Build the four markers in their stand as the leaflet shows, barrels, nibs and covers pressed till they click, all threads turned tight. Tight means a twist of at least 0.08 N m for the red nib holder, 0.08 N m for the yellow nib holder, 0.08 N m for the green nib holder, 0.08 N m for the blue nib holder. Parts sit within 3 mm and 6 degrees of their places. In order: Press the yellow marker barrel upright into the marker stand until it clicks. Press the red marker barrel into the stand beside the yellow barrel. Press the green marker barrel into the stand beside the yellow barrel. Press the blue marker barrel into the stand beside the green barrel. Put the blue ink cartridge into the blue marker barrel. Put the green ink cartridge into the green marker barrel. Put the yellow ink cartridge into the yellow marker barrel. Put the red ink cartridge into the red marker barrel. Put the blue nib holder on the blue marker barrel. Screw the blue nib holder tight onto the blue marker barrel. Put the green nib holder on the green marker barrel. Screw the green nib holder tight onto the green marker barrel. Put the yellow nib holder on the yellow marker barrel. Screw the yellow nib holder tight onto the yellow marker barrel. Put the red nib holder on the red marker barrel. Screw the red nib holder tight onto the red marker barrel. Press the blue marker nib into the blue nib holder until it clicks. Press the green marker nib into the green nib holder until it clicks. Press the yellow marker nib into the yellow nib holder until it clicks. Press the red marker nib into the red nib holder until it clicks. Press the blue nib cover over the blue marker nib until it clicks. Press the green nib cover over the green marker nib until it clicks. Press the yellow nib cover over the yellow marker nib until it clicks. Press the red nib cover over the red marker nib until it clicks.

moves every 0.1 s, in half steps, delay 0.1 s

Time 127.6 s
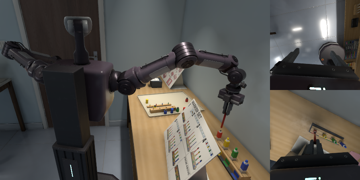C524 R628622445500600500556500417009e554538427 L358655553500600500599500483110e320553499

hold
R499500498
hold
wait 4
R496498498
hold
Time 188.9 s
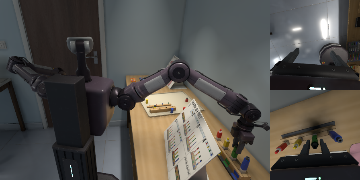C524 R630650408500600500512500401034e553557433 L358678553500600500599500483110e320575499

R499498498502384499500
R499498498502384499480
R499498498500386500500
R497498500501412502500
R497498500501458502500
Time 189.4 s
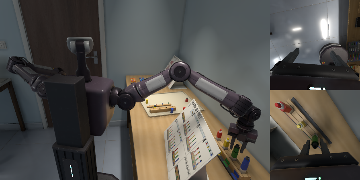C524 R630650408500600500593500464026e556561437 L358678553500600500599500483110e320575499

hold
hold
hold
hold
R499498498500550500500
R499498498500598500500
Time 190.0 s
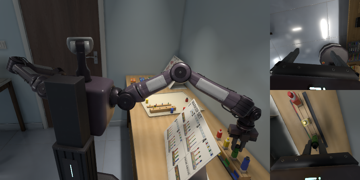C524 R630650408500600500595500468023e556560436 L358678553500600500599500483110e320575499

R497498500500614500500
R497498500500616500500
R497498500500616500500
R497498500502616499500
R497498500502616499500
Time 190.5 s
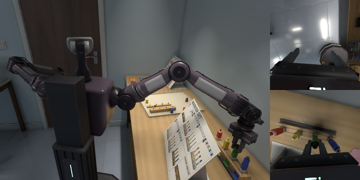C524 R630650408500600500515500401023e552556432 L358678553500600500599500483110e320575499

R497500500500616500500
R499498498500616500500
R499498498502616499500
R499498498502616499500
R499498498500614500500
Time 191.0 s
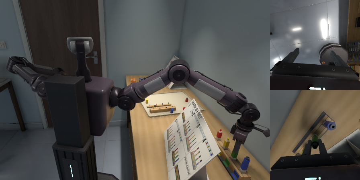C524 R630650408500600500425500434023e551556427 L358678553500600500599500483110e320575499

R497498500500616500500e501510486
R497498500502616499500
R499498498502616499500
R499498498501616502500
R499498498500616500500
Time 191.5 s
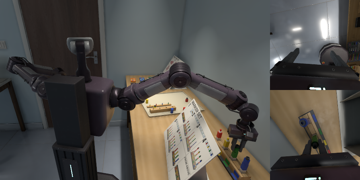C524 R630650408500600500412500548023e552561421 L358678553500600500599500483110e320575499

R499498498502616499500e507518484
R497498500502616499500
R499498498502616499500
R499500498500614500500
R499500498500614500511
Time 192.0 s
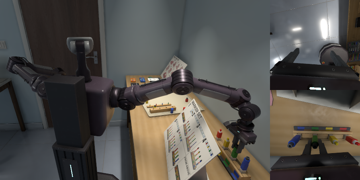C524 R630650408500600500494500600023e553565417 L358678553500600500599500483110e320575499

R499500498500616500500
R499498498502608499500
R497498500502566499500e502510493
R497498500500514500500
R497498497500454500500
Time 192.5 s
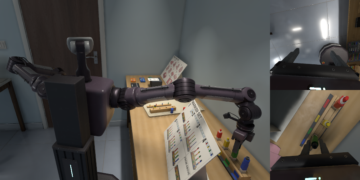C524 R630650408500600500578500563034e555572414 L358678553500600500599500483110e320575499

R499498498500406500500
R499498498500386500500
R499498498500382500500
R499498498502384499500
R497498497502384499500e489468515
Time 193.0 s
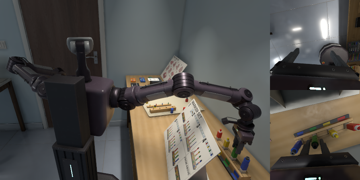C524 R630650408500600500508500600034e554567417 L358678553500600500599500483110e320575499

R496498498500384500500
R497498500499384498500
R499498498502384499500
R499498498500384500500
R499498498499386498500
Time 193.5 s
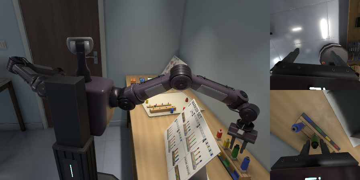C524 R630650408500600500414500551034e551560421 L358678553500600500599500483110e320575499

R499498498500384500500
R499498498500384500500
R497498497502384499500
R499498498502386499500
R499498498500384500500
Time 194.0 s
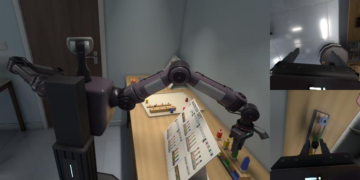C524 R630650408500600500423500437034e551556427 L358678553500600500599500483110e320575499

R497498500500384500500
R497498500500384500500
R499498498502384499500
R499498498503384500500
R499498498500384500500e515514521
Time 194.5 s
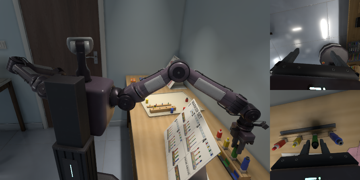C524 R630650408500600500523500403034e553557433 L358678553500600500599500483110e320575499

R499498498500386500480
R499498498500386500500
R497498500501392502500
R497498500503432500500
R497498497502486499500
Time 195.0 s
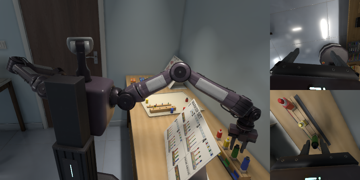C524 R630650408500600500595500470029e556561437 L358678553500600500599500483110e320575499

R497498497500546500500
R499500498500592500500
R499500498500612500500
R497500500500616500500
R497500500500614500500
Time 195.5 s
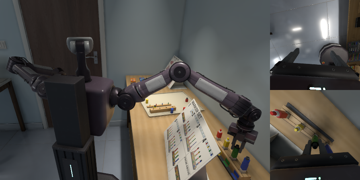C524 R630650408500600500557500418023e554558434 L358678553500600500599500483110e320575499

R497500500500612500500
R497500500500614500500
R497500500500614500500
R497500500500612500500
R497500500500614500500
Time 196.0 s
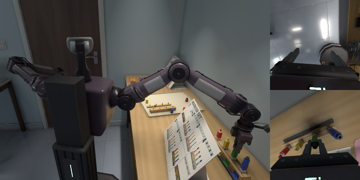C524 R630650408500600500464500407023e551556430 L358678553500600500599500483110e320575499

R499500498500614500500
R499500498503614500500
R499500498503614500500e501508483
R499500498500612500500
R499500498500612500500
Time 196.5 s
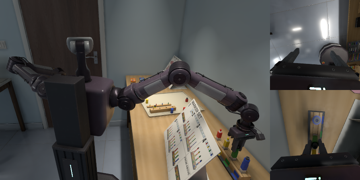C524 R630650408500600500401500489023e551557424 L358678553500600500599500483110e320575499

R497500500500614500500
R499500498500614500500
R499500498500614500500
R499500498500614500500
R497500500502614499500
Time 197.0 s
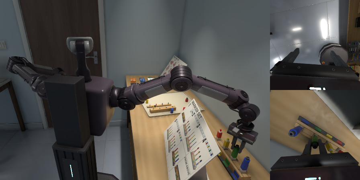C524 R630650408500600499444501583024e552562419 L358678553500600500599500483110e320575499

R497500500502602499500
R496498498501590502500
R497500500501584502500
R499500498500578500500
R497500500500548500500
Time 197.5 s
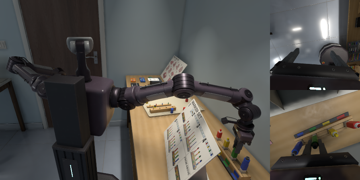C524 R630651408500600500539500592024e555570415 L358678553500600500599500483110e320575499

R499498498500518500500
hold
hold
R499498498502500499511
hold
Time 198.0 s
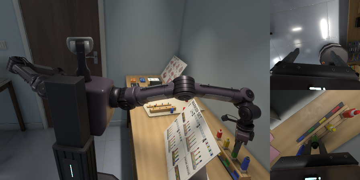C524 R630651408500600500552500586023e555571415 L358678553500600500599500483110e320575499

hold
R499498498500502500500
hold
hold
R499498498
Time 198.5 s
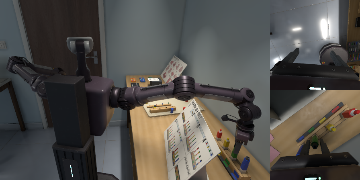C524 R630651408500600500552500585034e555571415 L358678553500600500599500483110e320575499

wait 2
R497490500
R497478500
R499460498e493476516
R497448500e491468523
R495446512500498500500e490466525
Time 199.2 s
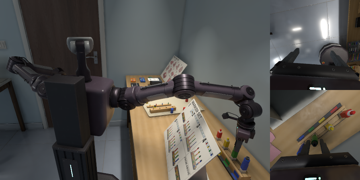C524 R630645408500600500552500585034e554566418 L358678553500600500599500483110e320575499

R493450532500496500504
R493464556500496500500
R488482576500494500500
R487496590500492500500
R485504600502492499500
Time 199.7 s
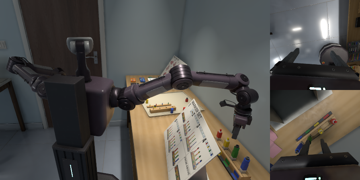C524 R628635423500600499549500587038e552560422 L358678553500600500599500483110e320575499

R485510602502490499500
R485510602501490502500e507498523
R485512602501492502500e510500533
R483512604500490500500
R483512604502488499500
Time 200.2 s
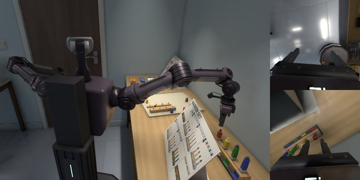C524 R625639452500600500541501591038e554560429 L358678553500600500599500483110e320575499

R481510601502488499500
R474512599500482500500
R467512600501474502500
R459512596503468500500e502494536
R449512591502462499500
